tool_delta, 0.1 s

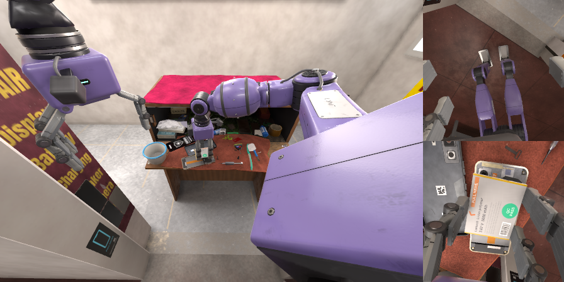R -40 496 483, -1 100 1, 21 2 -98, 62. L -206 208 229, 0 100 0, 71 0 70, 128. Camera 1320, 0 67 74, 100 0 0

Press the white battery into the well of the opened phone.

R465507501499500492494 L500500500
